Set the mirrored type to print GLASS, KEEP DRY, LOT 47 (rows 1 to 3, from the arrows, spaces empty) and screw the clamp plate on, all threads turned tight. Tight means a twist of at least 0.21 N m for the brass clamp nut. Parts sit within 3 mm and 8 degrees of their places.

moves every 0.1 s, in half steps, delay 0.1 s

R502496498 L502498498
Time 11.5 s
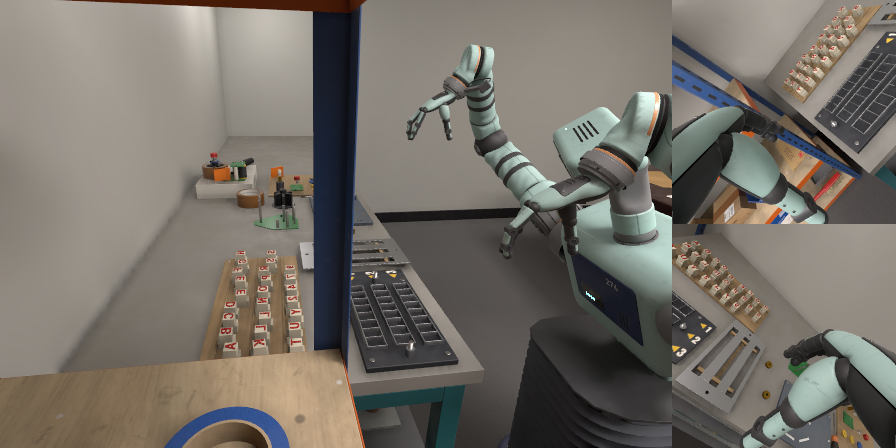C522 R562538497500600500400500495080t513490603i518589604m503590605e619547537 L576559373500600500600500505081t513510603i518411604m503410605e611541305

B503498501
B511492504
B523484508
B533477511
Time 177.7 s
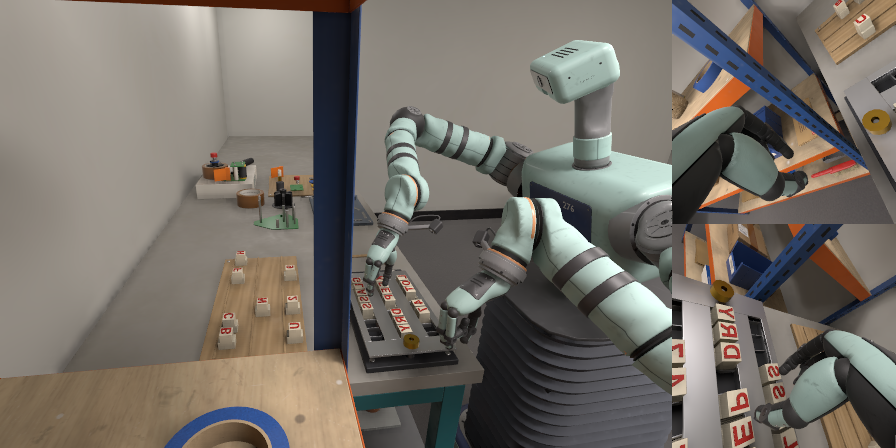C522 R524602420498600501436499423025t512513605i513565605m506536562e549531504 L548595368501600500586499552010t513477604i514447604m505463562e609576319

R465496607500506498500 L462518569500470502500e413440550
R466498605500506500500 L465522564500472502500t500502500e422450556
R464498605502506500500 L472524551500474500500e439464552
R464496603502506498500 L481522537502480500500e458478542
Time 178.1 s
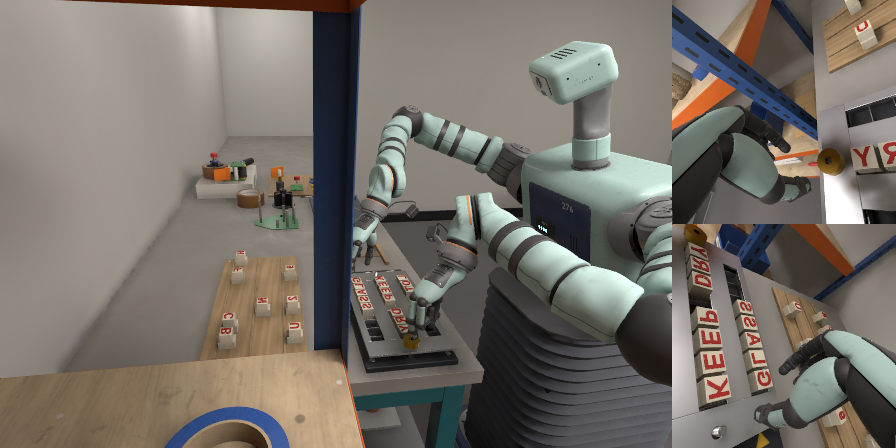C522 R516602443498600500433499426025t513513605i513565605m506536562e553532525 L539600382500600499572500570020t513483604i513438605m505463562e590562330

R467496601500506498500 L494512519502490502500e479494522
R467496601500506500500 L501502504
R466496603500506500500
R466498603500506500500
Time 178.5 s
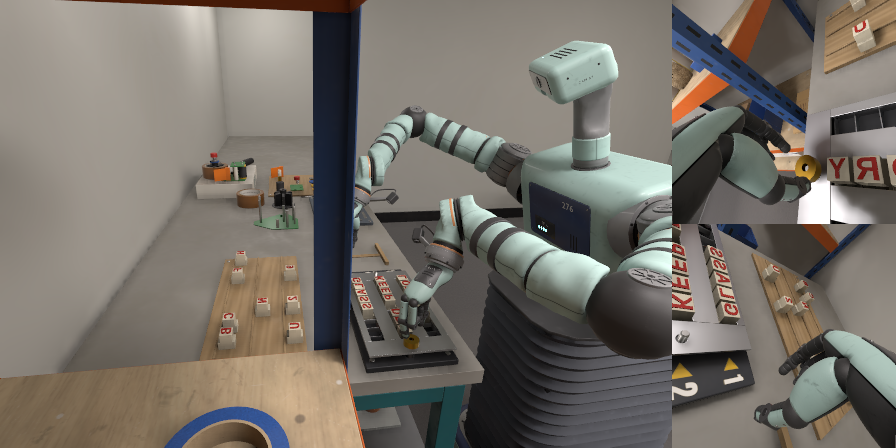C522 R507602466499600500430500429025t513513605i513565605m506536562e560533541 L537602385500600500566501575020t513483604i513438605m505463562e584558335

R464498603500506500500
R464496603500506500500
R464500603502506500500
R465508599502506500500e516512520
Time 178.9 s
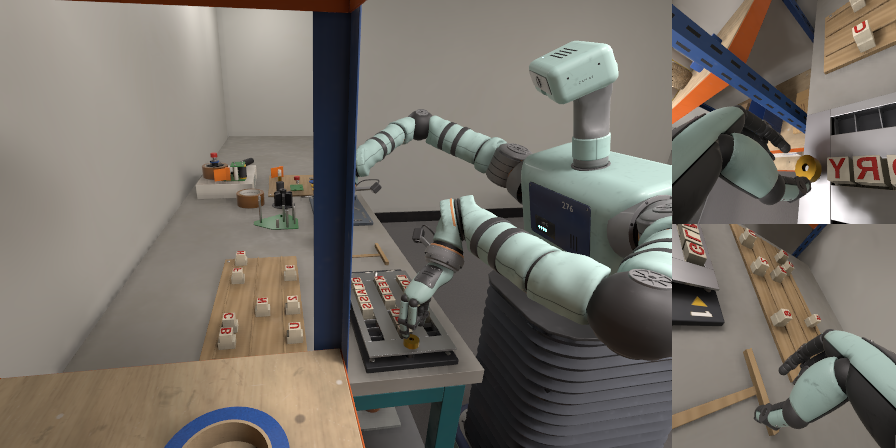C522 R499602489499600500426499432025t513513605i513565605m506536562e567537552 L537602385499600500567500575020t513483604i513438605m505463562e584558335

R467520597500506500500
R470530594500506500500
R473536580502506500500
R480532561502504500500
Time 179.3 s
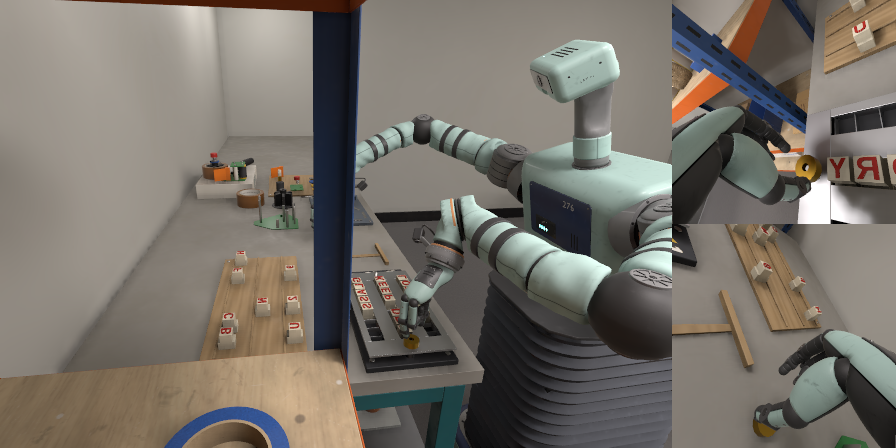C522 R491608510500600500423500436025t513513605i513565605m506536562e571541557 L537602385499600500567501575020t513483604i513438605m505463562e584558335

R491518531
R498502508
hold
hold
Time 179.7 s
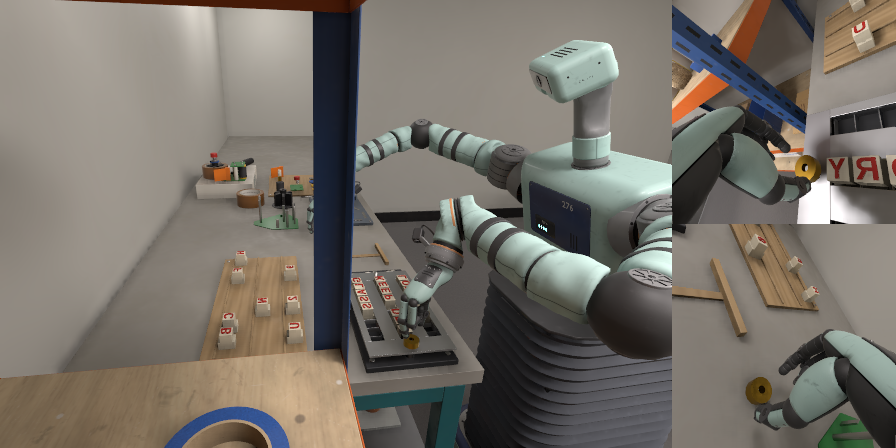C522 R489612516500600500423500437025t513513605i513565605m506536562e571545558 L537602385500600500567501575020t513483604i513438605m505463562e584558335

hold
hold
R503496497 L502498498
R503496495
R503496495
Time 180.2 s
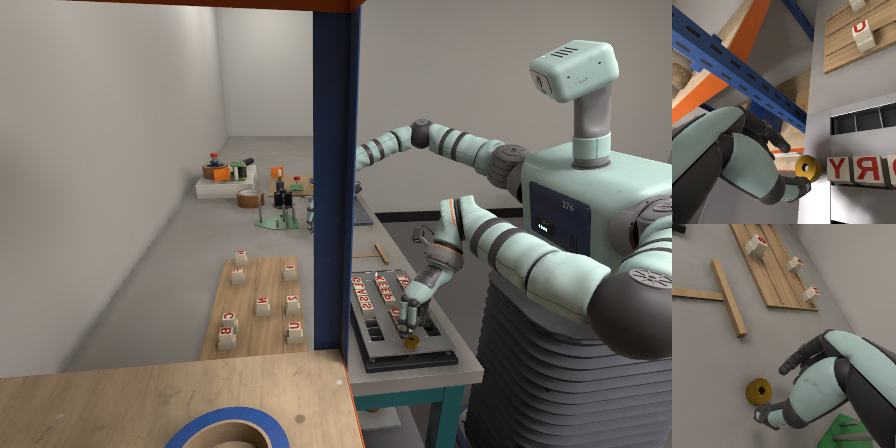C522 R489612516500600500423500437025t513513605i513565605m506536562e571544558 L537602385500600500567501575020t513483604i513438605m505463562e584559335

hold
hold
R505512497t500503500i500498500
R505528497t500506500i500495500
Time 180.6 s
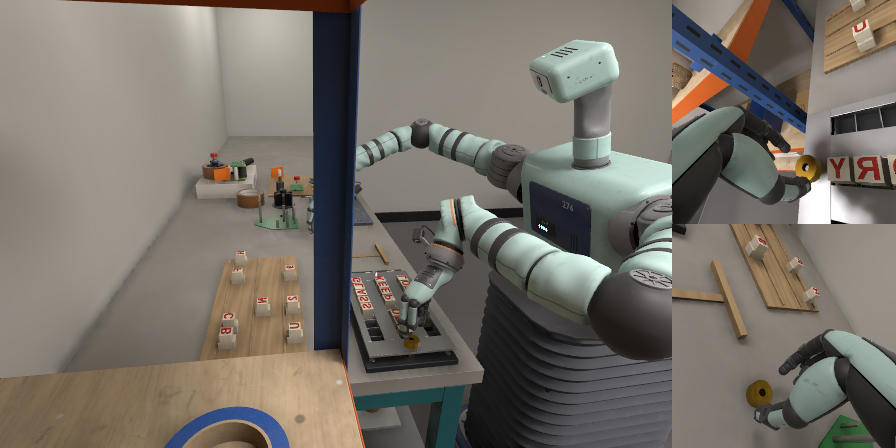C522 R489612515500600500423500437025t513513605i513565605m506536562e571544558 L537602385500600500567501575020t513483604i513438605m505463562e585559335

R502526498i500495500 L502498498
R502516498t500506499i500495500
R503506497t500506499i500495500
Ri500496499 L504496499
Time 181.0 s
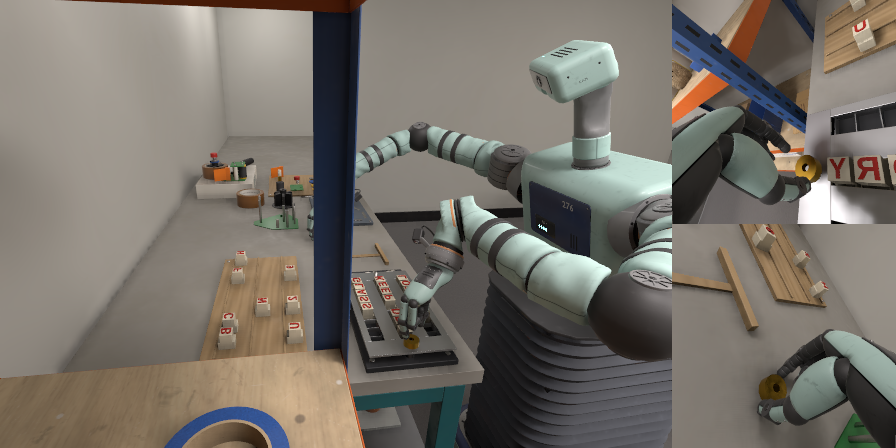C522 R489618515500600500423500437017t513519605i513560605m506536562e570547557 L537603385500600500567501575020t513483604i513438605m505463562e585559335

Rt501516496i502485496m500500498
R504494501t503529489i505472488m500500497
R502484500t505537482i507465482
R502470498t504534483i506467483m500500497
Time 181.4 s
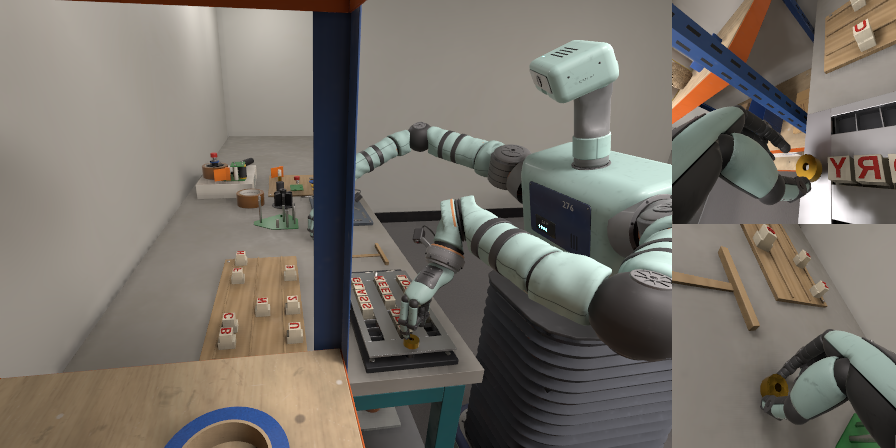C522 R489617515500600500423500437010t513523604i512556605m506536560e570547557 L537602385500600500567501575020t513483604i513438605m505463562e585559335

R503454497t504533485i506469485m500500497
R506440491t503529488i505472488
R523436464500494500500t504524490i504475490m500500497e505470497 Le498506502
R540442431500490500500t504520493i503480493e502468492
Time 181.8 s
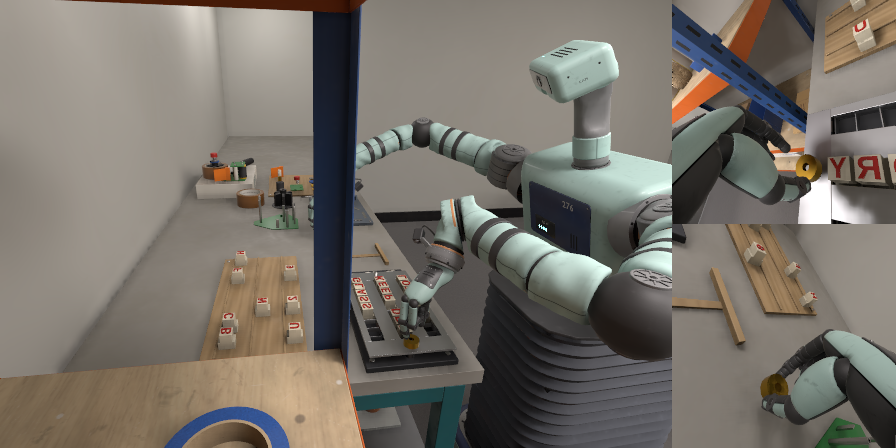C522 R490607514500600500423500436010t511524604i513556605m506537557e572544558 L537602385500600500567501575020t513483604i513438605m505463562e585558335

R549452413500488500500t503515495i502485495m500500497e496474489
R552464407500488498500t502511497i502489497e491480486
R555480404500488498500t501509498i500491498m500500498e482486479
R555492402498486500500m500501498e477488474
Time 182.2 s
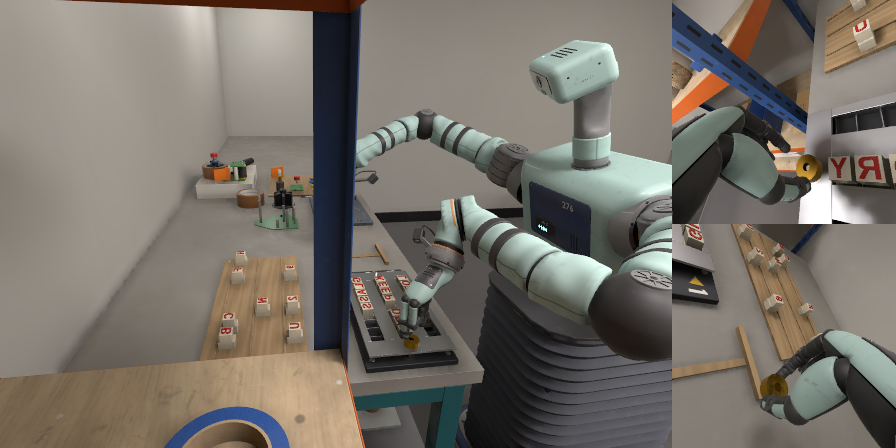C522 R501599495500600501429500430011t512523604i513556605m506537554e572537557 L537602385500600500567501575020t513483604i513438605m505463562e585559335

R553498401498486500500t502514496i502487496
R553500403500488500500
R555498404500488500500i502486496
R557498402498488500500t502517495i502484495
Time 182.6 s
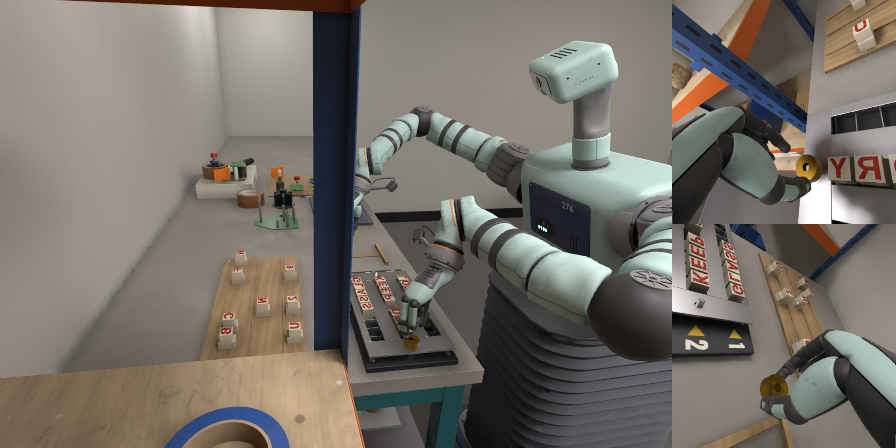C522 R512599474500600501436500423011t513523604i513556605m506538553e568534551 L537603385500600500567500575020t513483604i513438605m505463562e585559335

R555498402498488500500t503519494i503482494
R552500405500488500500e460492440
R545500420500488500500t502519494e468488443
R536498441498492500500
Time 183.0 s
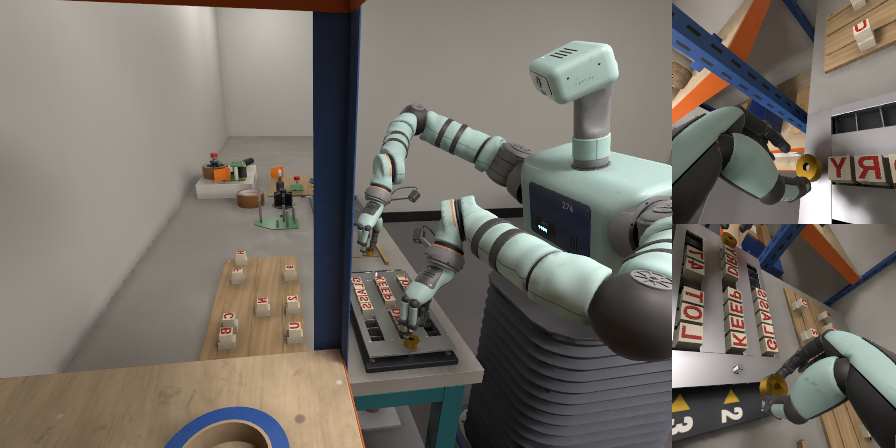C522 R523600453500600501443500418011t513523604i514556605m506538553e560532540 L537603385500600500567501575020t513483604i513438605m505463562e584559335

R522496468498496500500
R508498492
hold
hold
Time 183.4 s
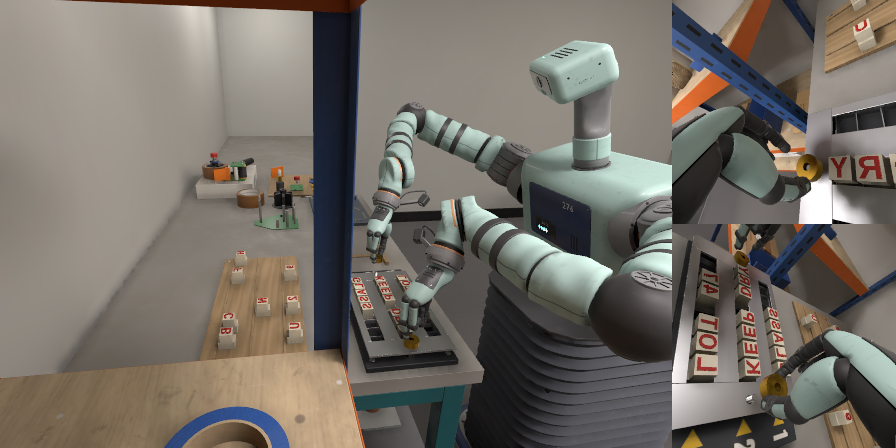C522 R527600447500600500446500416011t512523604i514556605m506538553e557531534 L537602385500600500567500575020t513483604i513438605m505463562e585559335

R502496500
hold
Rt504519494
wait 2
R503514503502500502500 L502506500500500498500
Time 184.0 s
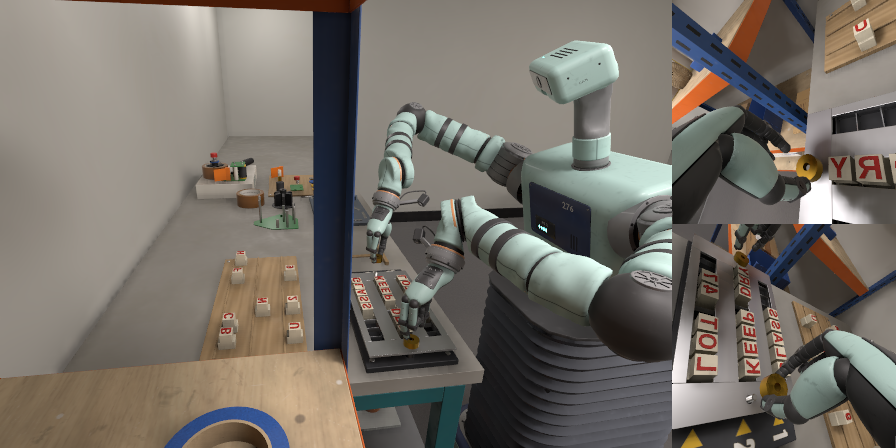C522 R527600447500600500446500416011t513523604i514556605m506538553e557531534 L537602385500600500567500575020t513483604i513438605m505463562e585559334

R503530503503500505500 L500516502e497508503
R502530500 L500518502e497504503
R502522498t503518495i501483495 L502514500e500504502
R504514501 L504510501
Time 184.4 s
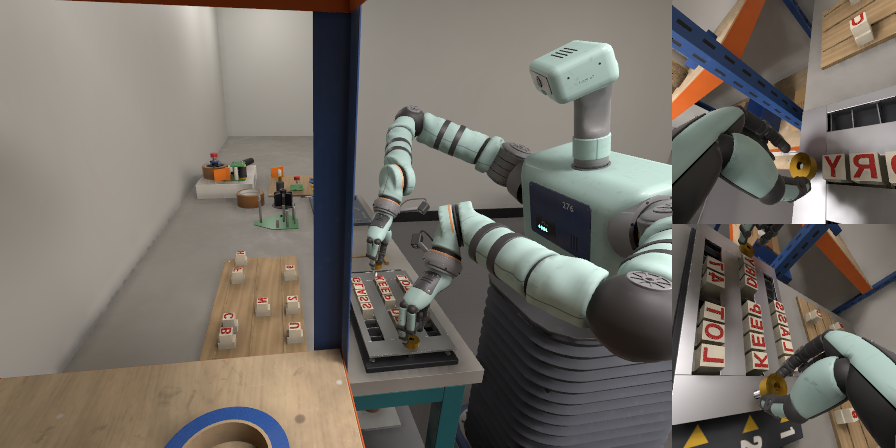C522 R527605447498600501446500416011t513523604i514556605m506538553e556533534 L537606385501600500567500575020t513483604i513438605m505463562e584559335

R504508501 L504506501
R504508501t502516495i502484495 L502506500
R502508500t501513496i502487496 L502504500
R502504500t500510497i502490497
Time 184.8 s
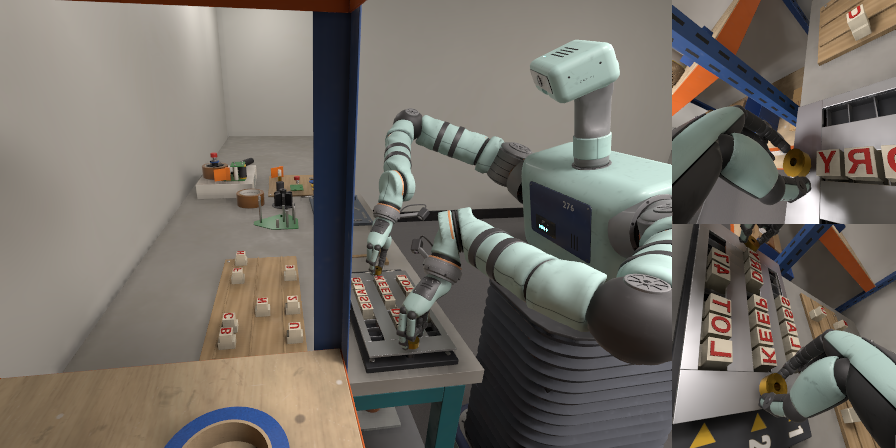C522 R527608447498600501446500416011t515523604i512557605m506538553e555535533 L537608385501600500567500575020t513483604i513438605m505463562e584560335

R502500500t499508498i501492498
Ri501491498
Rt500512497i502487497
R502500500500504500500t500514496i502485496 L500496500500498500500t500497500i499502500
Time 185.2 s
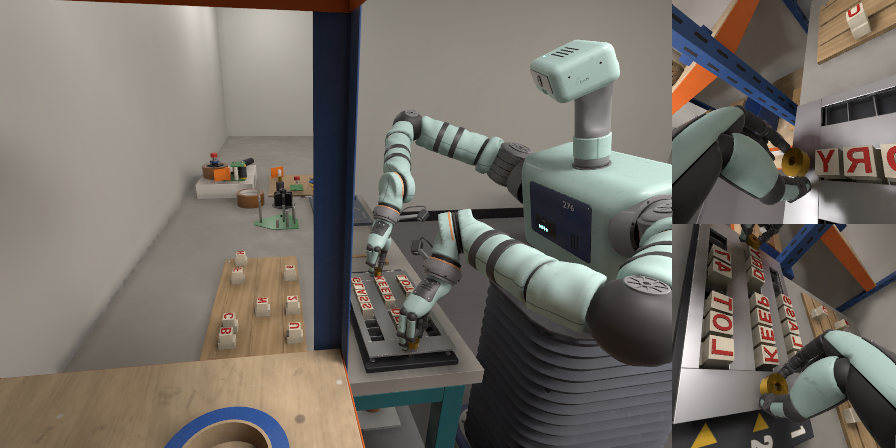C522 R527609447498600501446500416011t514523604i512557605m506538553e555536533 L537609385500600500567500575020t513483604i513438605m505463562e584560335

R502498500498530498500 L500496502500494500500t500495500i499504500
R504496501497556497500i502486496 L502496502500488502500e489478512
R502496502498568498500t500512497i502487497 L501498504500484502500t500496500i500504500e486450515
R502496502500572500500i502488497 L502496500500492500500t500497500i501504500e491442514
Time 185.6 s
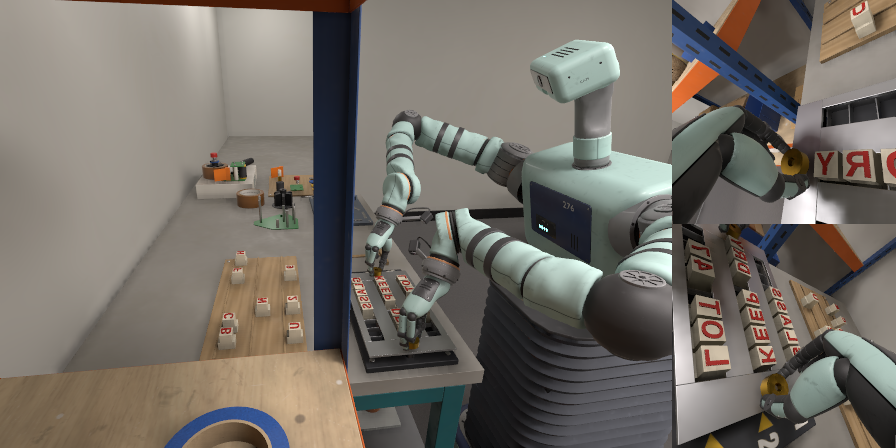C522 R527609447500600500429500430011t513523604i512557605m506538553e554536532 L537609385500600500563500578015t513480604i512441605m506463562e583558336

R504496501500572502500t501511497 L502494498500534500500t501484496i502516496m500500498e519488480
R504498501500572502500t501510497i502489497 L502496500500582500500t503471488i505528488m500500497
R502498500500572500500t500509498i501490498 L502496498502602500500t504467485i506532484
R502496500500570500500 L502496498502606500500t503472488i505528487m500500497
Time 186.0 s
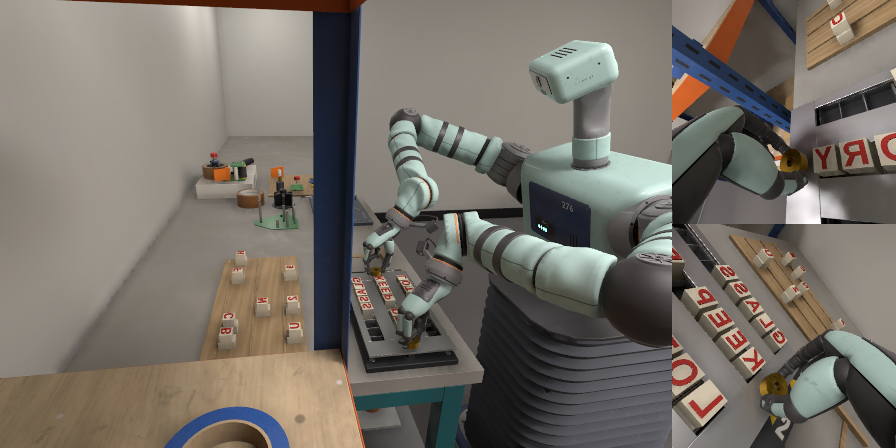C522 R527609447500600500403500476011t513523604i513557605m506538553e551533521 L537609385500600500580500559010t513476604i512444605m506463561e587555332

R502496500500570500500i501489497 L502496500500608502500t502474489i505526489m500500497
R503498503500572500500i501490497 L502496502500610502500t500477491i504523491
R503498503500572500500t502508498i501492498 L502496502500608500500t500482494i503519494m500500497
R503496503500566500500t502507498i501493498 L502496500502600500500t500486496i503516496
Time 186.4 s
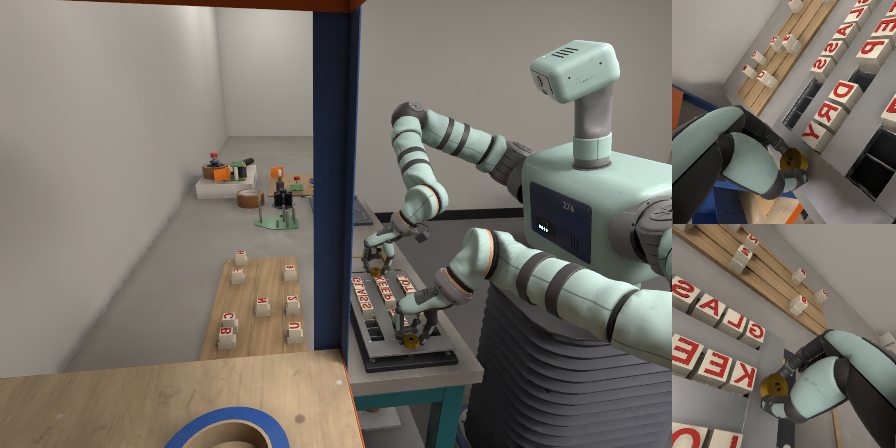C522 R527609447500600500404500529011t512523604i513557605m506538553e550528506 L537609385501600499599499483010t514476604i512444605m506463557e603560320

R503496503500540500500t501508498i501491498m500500501 L502494502503562503500t499489497i502513497m500500498
R503498503500514500500t501510497i501489497 L502494502t500492498i501511497m500500498
Rt501512496i502486496 L502496502500504500500t499494499i500508498m500500498
R502496502t501513496i502485496 Lt499495499i500506499m500499498
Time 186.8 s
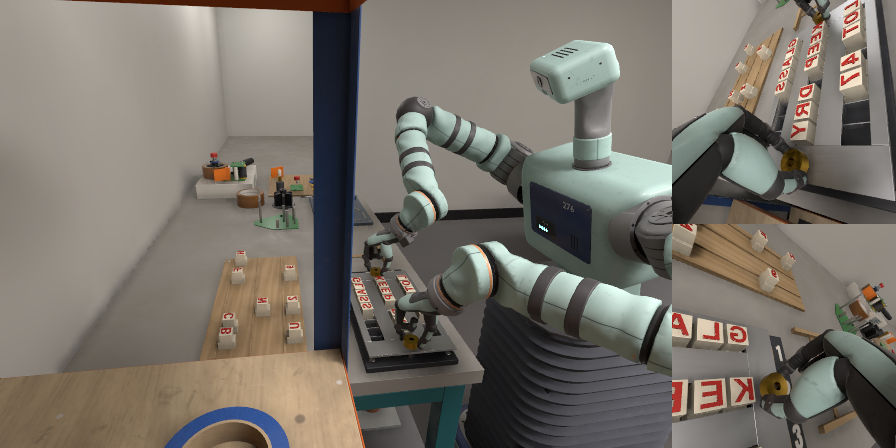C522 R527609447500600500418500558011t513523604i513557605m506538553e552525497 L537609385500600500580501440011t513477604i513443606m506463555e607560318

Rt501514496i502484496m500500499 Lt499495499i500505499m500499500
R504496501500500500500t500512497i501487497 Lt500496499i501504499m500500501
R502498502500506500500t500504499i500496499m500500499 L504496501500506500500t500499500i501502500
Rt500499500i500501500m500500501 Lt500501500i501500500m500501500e495494503
